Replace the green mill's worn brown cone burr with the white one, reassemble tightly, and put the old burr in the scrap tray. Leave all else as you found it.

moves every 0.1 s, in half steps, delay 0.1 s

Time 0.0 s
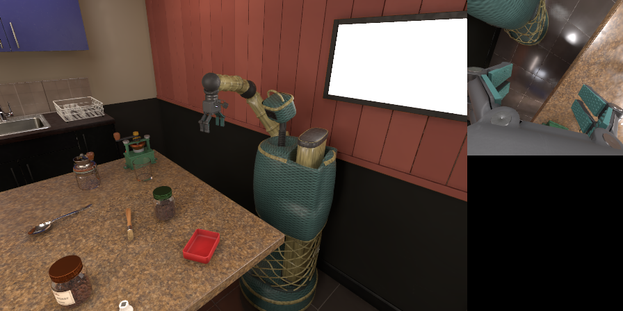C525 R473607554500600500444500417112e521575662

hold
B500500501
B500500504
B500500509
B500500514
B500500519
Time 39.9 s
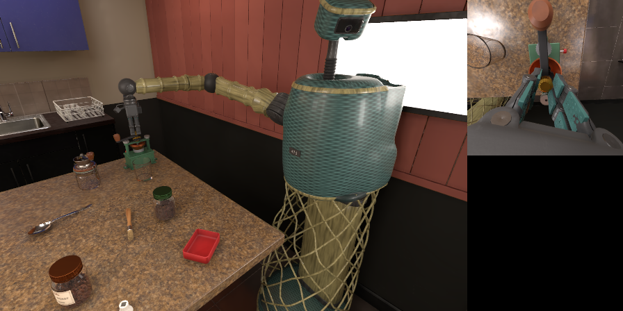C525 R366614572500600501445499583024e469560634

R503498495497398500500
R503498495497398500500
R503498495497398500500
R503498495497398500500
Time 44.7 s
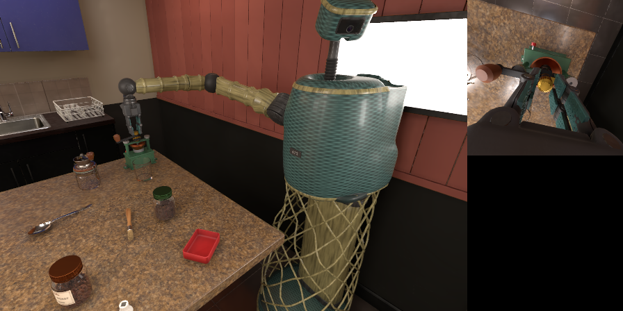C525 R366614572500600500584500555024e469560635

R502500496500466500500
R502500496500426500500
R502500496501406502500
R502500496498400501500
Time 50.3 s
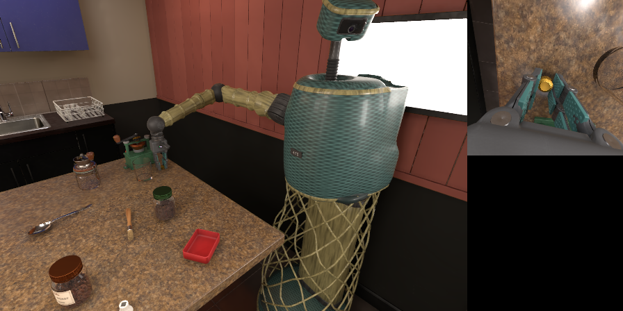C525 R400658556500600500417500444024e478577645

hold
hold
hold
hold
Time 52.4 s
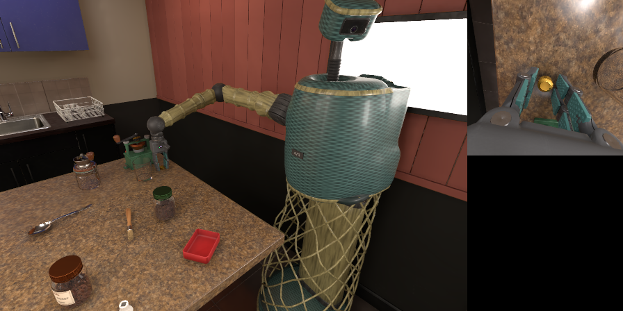C525 R400659556500600500417500444037e478577645

R500456497500508500507
R502430499500542500500
R502410499500580500500
R502398499502600499500
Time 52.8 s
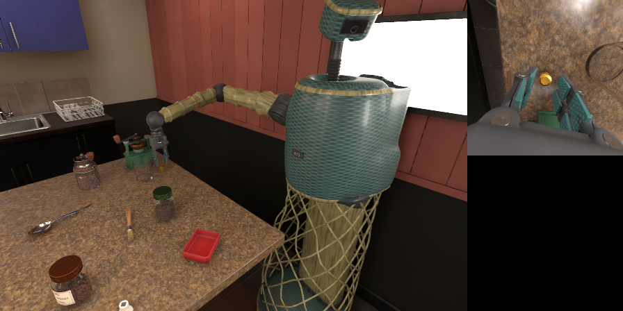C525 R400647556500600500407500463044e480578647

R500394497502604499500
R495392491502602499500
R489394483502602499500
R473404467502602499500e465454469
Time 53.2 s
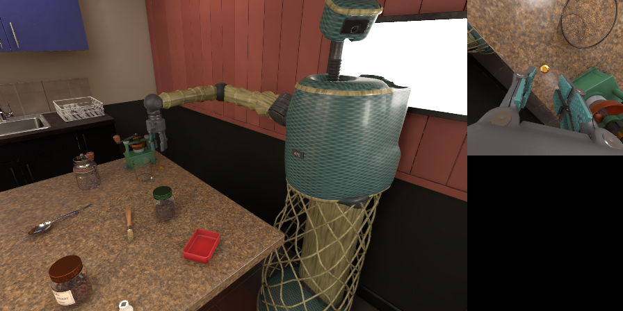C525 R399625555500600500408500538044e479573645

R458418452500602500500e456436456
R443438433502608499500e444420437
R432452423502606499500e438418424
R432472419500602500500
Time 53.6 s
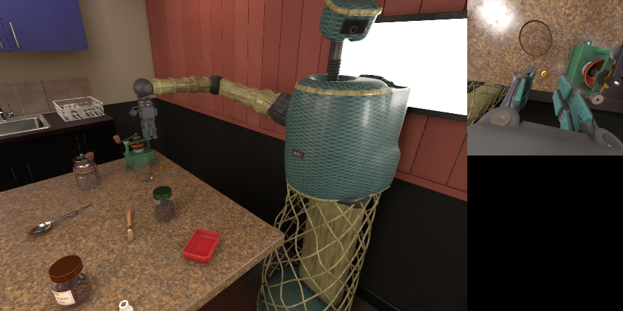C525 R389609545501600500460500592044e467558632

R430476418501602502500
R432478419501604502500
R430478420500604503500
R428480422500602503500
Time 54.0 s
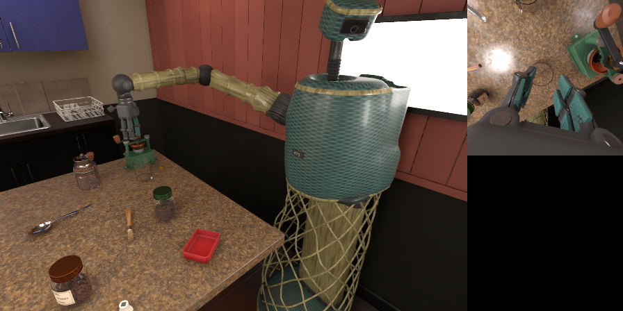C525 R374604527501600500535499594044e456544612

R427478423501602502500
R429480426500604500500e459468396
R436482428500604503500e466476404
R452490444500602503500
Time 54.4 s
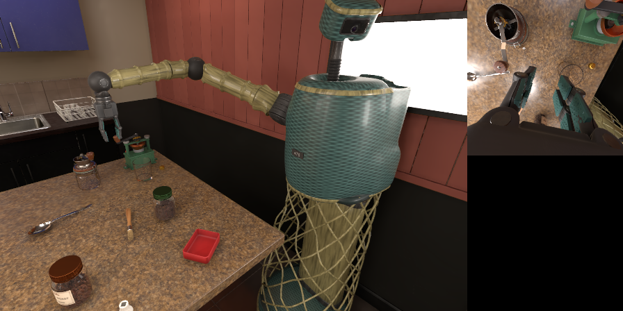C525 R359600511501600500590499543044e447536590

R467498462500600503500
R483502483501586502500
R495500497500572500500
R501500502498564501500
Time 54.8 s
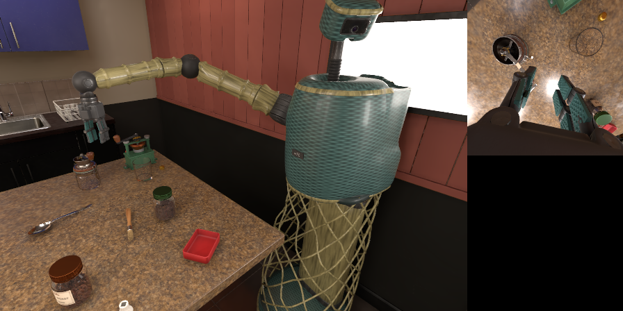C525 R353599503501600500597499476044e445532581

R503500500498558501500
R502498499500536500500
hold
R502500499501502502500
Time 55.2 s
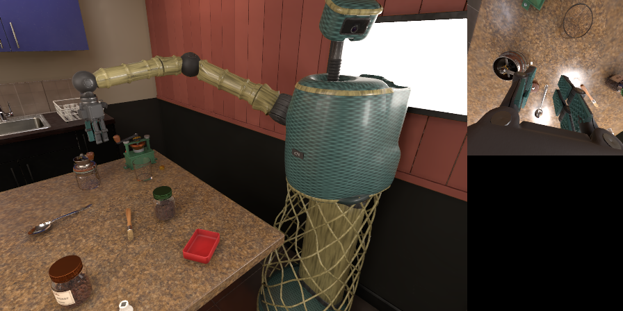C525 R353599503500600500584499445044e445531580

hold
R501498502500500500500
hold
R502498496 B500500498
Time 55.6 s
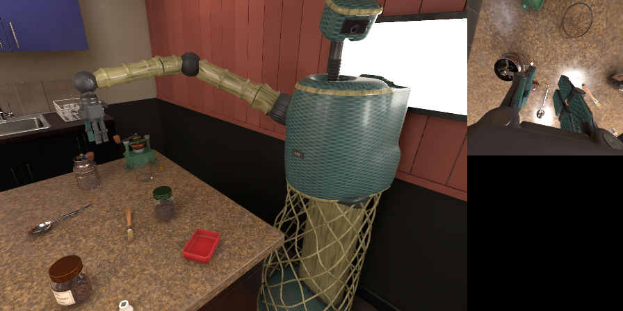C525 R353599504500600500583500445044e445531581

B500500489
B500500473
R504498507 B500500456
R503498510 B500500444
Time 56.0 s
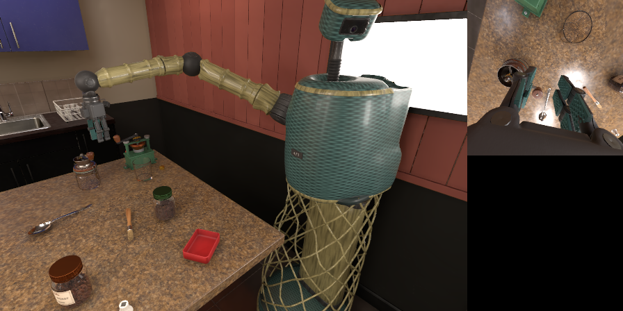C525 R353599516500600501580500440044e451531592

B500500441
R502498499 B500500445
B500500455
B500500472
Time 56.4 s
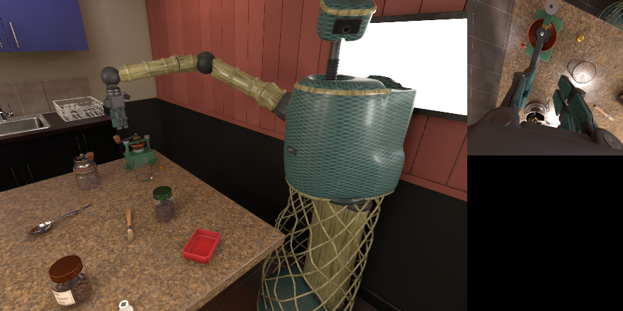C525 R358599560500600500569500428044e467531616

R502498490
R499498486
hold
hold
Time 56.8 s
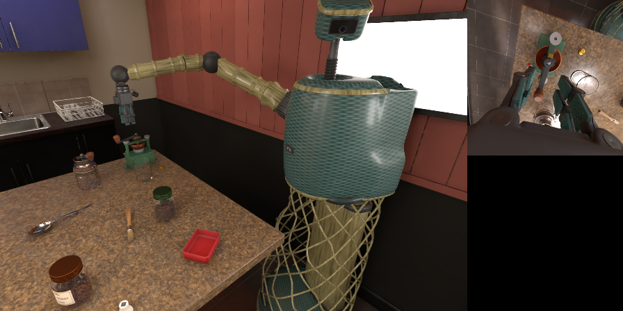C525 R360599567500600500567500426044e469530618

hold
hold
hold
hold
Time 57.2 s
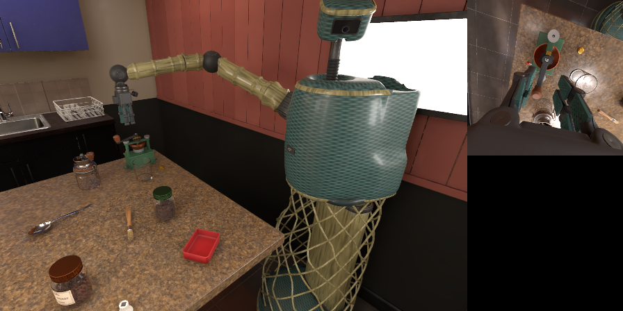C525 R360599567500600500567500426044e469531618

R502498496
hold
R503504495502500499488
R497526497506500495500
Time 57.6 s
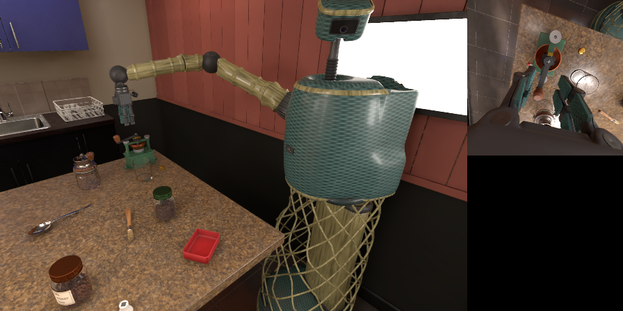C525 R360599567500600500567500426044e469531618

R492548496510500490500
R489556493511500488500
R492554491511500488500
R498540491508500491500
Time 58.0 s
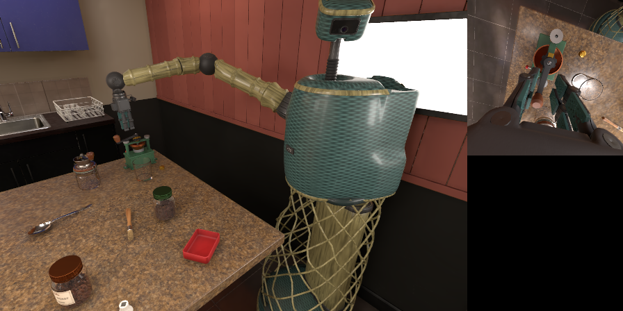C525 R358609566507599507567500426032e462534610

R499528493506500495500
hold
hold
R502498499
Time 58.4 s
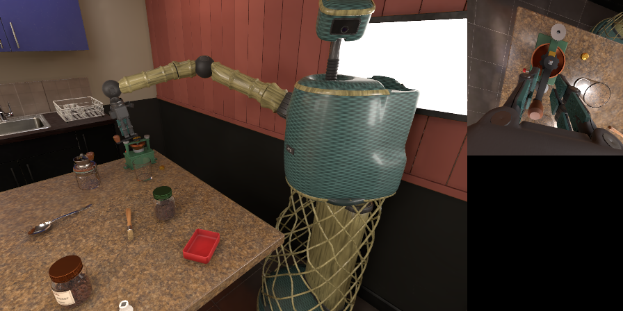C525 R358615565511599510567500426032e460536607

hold
R503500497500500500497
R503508500500500500497
R503516503
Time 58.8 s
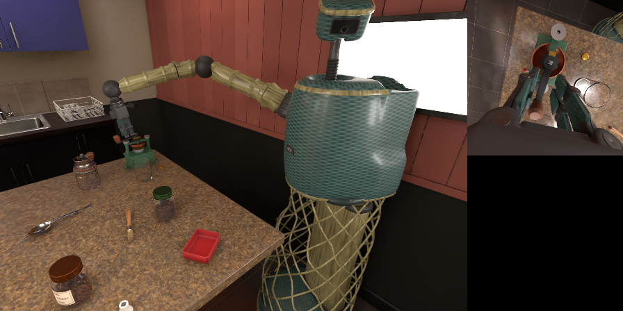C525 R358615565511599510567500426029e460536607

R503520503
R501516502
hold
hold
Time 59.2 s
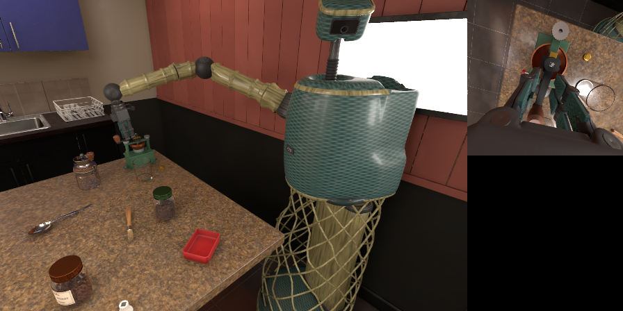C525 R358619566511599510567500426029e460537607

R503498497500500500471
hold
hold
hold
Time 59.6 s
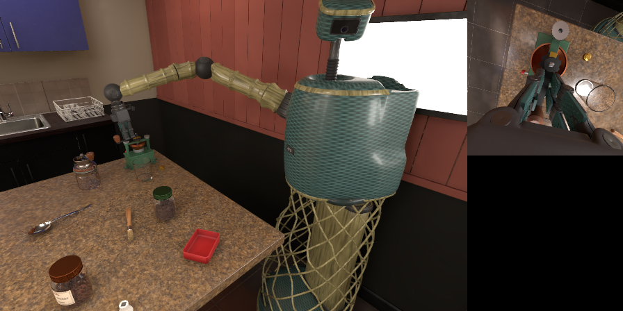C525 R358619565511599510567500426015e460537607

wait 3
R500498500
hold
R500498500
hold
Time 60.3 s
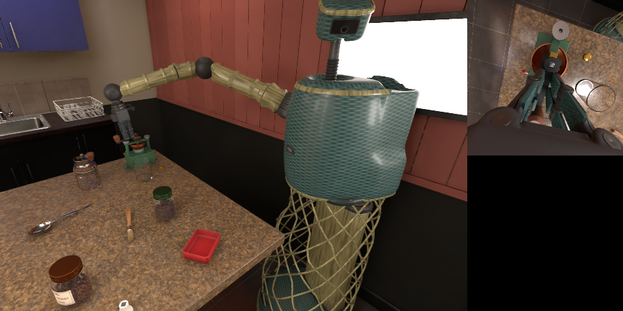C525 R358619566511599510567500426014e460537607

hold
R501496502495498507500
R501492502489498512500
R503488503486500514500
R503486503487500516500
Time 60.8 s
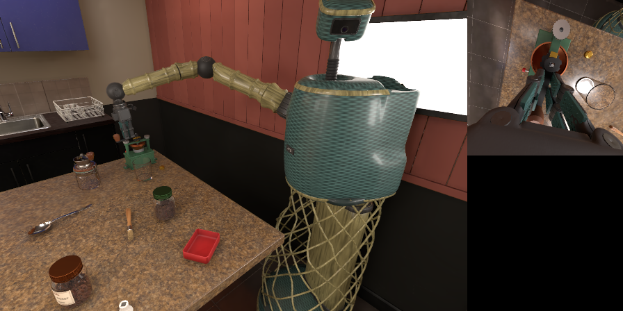C525 R358617566505600503567500426014e463537614

R501470502
R498452494498492504500
R485458463500456500500
R473478429500418500500
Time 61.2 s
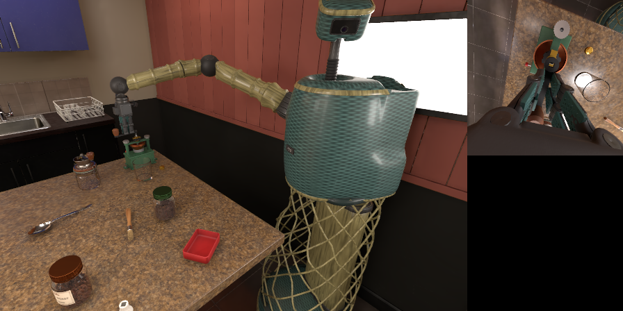C525 R357610563500600500576500435014e465535615

R463508407501400502500
R464526408501398502500
R479522442501400502500
R495506481498404501500
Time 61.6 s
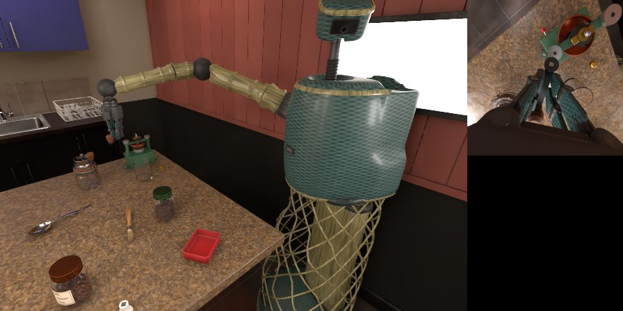C525 R350614546501600501600499504014e457540602

R504496502498406501500
R504496502498406501500
R500500497500406500500
R498508494500412500500
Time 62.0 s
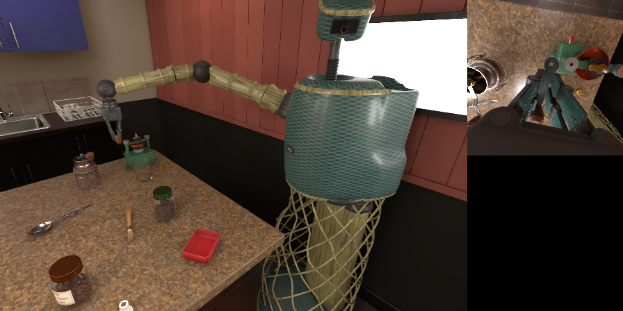C525 R351613547500600500573500568014e457543604

R493540482500444500500
R492578471
R491606474
R494612487
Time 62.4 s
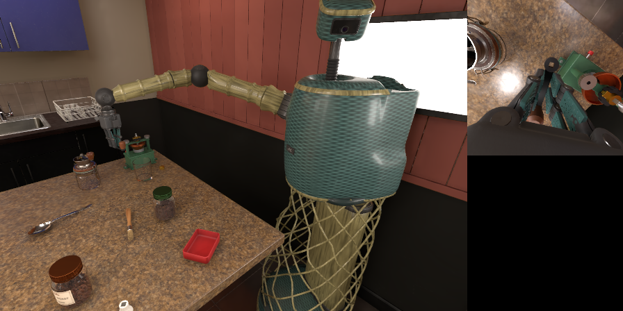C525 R349628542501600500554499584014e453550600

R499608496
R503600500
R503586500e490544498
R500570497e494540499
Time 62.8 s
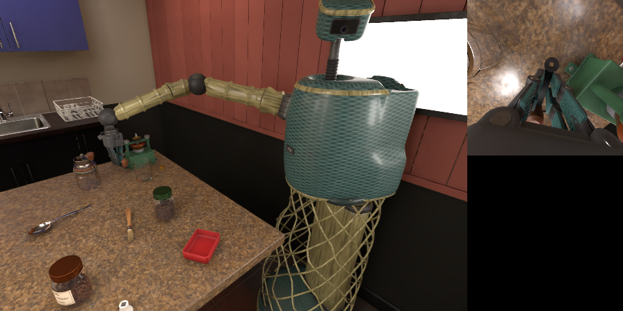C525 R349650542501600500555500584014e450560598

R500552497
R502538499
R503518500
hold
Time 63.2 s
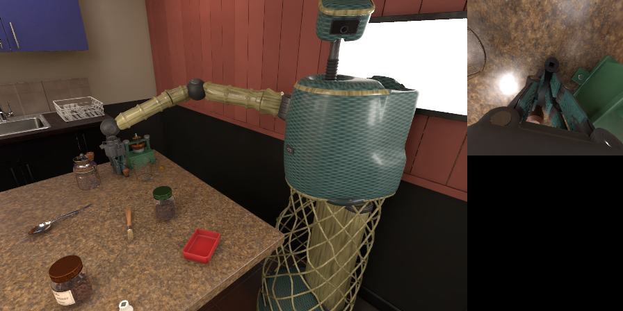C525 R349659542500600500555500584014e449565597

R502500499
hold
R502500499500498500513
hold
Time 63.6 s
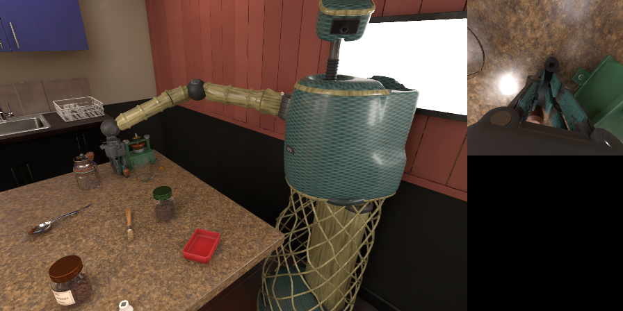C525 R349659542500600500554500584015e449565598

hold
R502498499
R502494499
R502476499
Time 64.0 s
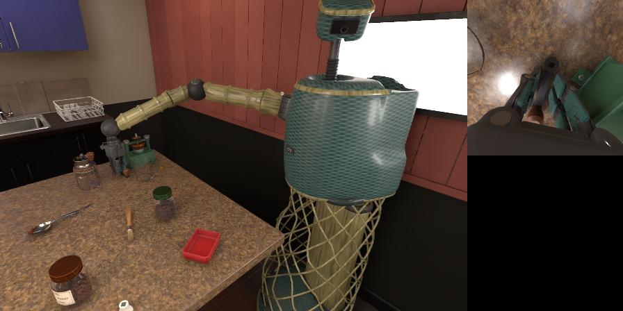C525 R349659542500600500554500584028e449565598

R502454499
R502428499
R502410499
R502398499
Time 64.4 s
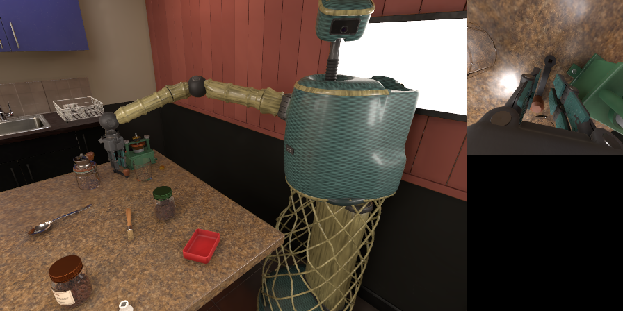C525 R349645542500600500554500584028e451558599

R503394500500494500506
R509394511500464500500
R516398526502432499500
R526412548502416499500
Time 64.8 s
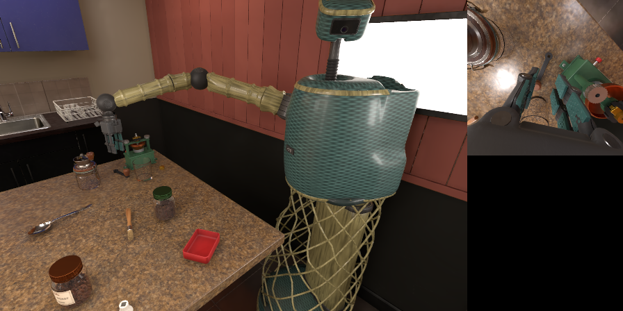C525 R350623544500600500530500595034e455549604

R536428566500412500500
R546448581500412500500
R551464588500412500500
R549480589502412499500
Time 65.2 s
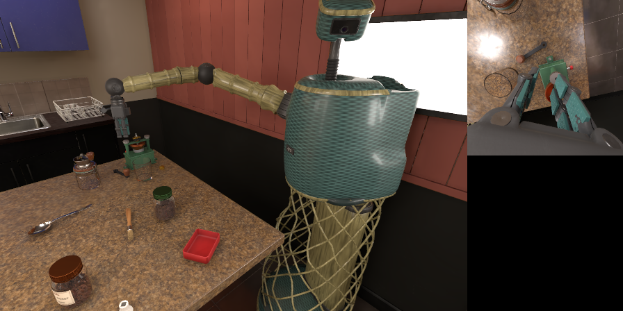C525 R359611561499600500466500594034e464546621

R544494580500420497500
R528520550500450497500
R512544518
R503550500502498499500
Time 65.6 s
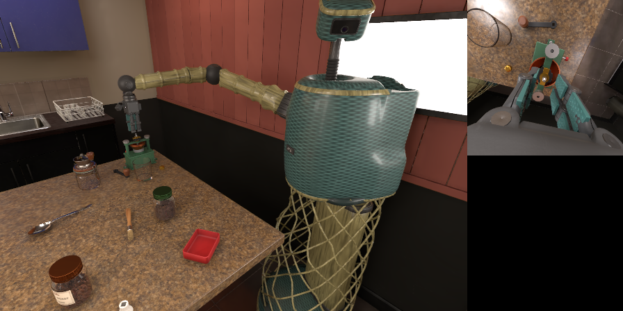C525 R365614573500600500433500574034e471549631

R500540497500500500467
R502520499
hold
hold
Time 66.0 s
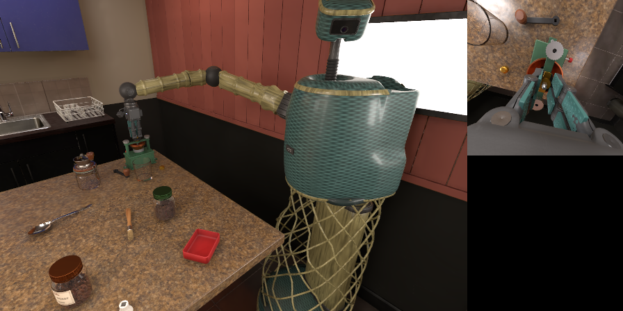C525 R366620572500600499433501574018e470551631

hold
hold
R500478500
R503456497
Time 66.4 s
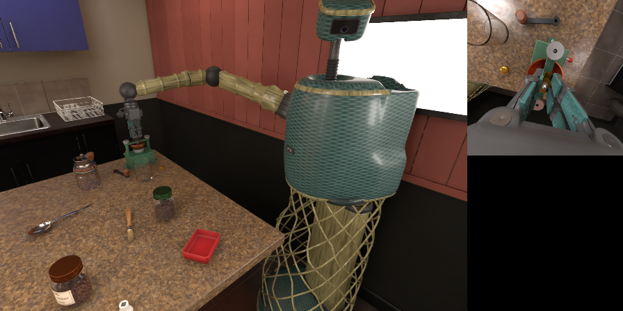C525 R365618572500600499433501574018e471551631

R514438491
R530438483501502502500
R556464465500514500500e520492522
R579498451500528497500
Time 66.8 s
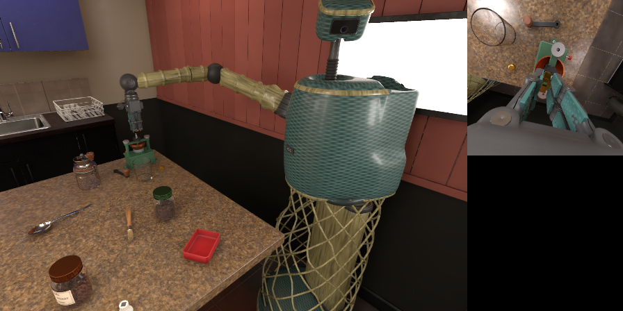C525 R372608569499600500436500577018e474547634

R586518448500546497500
R587520445499560498500
R588522444499568498500
R589522445499568498500
